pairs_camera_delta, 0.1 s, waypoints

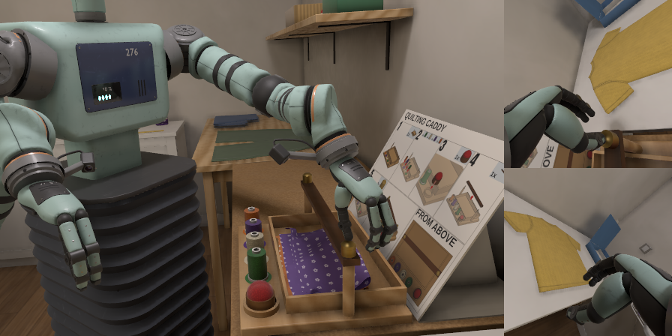R -193 119 446, 23 97 8, 60 -8 -80, 45, tips 13 10 105, 18 68 105, 3 68 105. L 156 101 566, 7 96 28, -61 -18 77, 29, tips 12 -18 104, 18 -59 106, 3 -60 105. Base. Camera 424, -7 -96 -29

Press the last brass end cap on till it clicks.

R: rotation rx=+0.1 ry=+0.0 rz=+0.1 grip=-1 thumb thumb_x=+0 thumb_y=+0 thumb_z=+0 middle middle_x=+0 middle_y=+0 middle_z=+0 | L: position x=+1 y=+13 z=+4 rotation rx=+0.4 ry=-0.2 rz=+0.4 grip=-1 thumb thumb_x=+0 thumb_y=-1 thumb_z=+0 index index_x=+1 index_y=+0 index_z=+0 middle middle_x=+0 middle_y=+0 middle_z=+0 | base forward=+0 left=+1 turn_left=+0.0
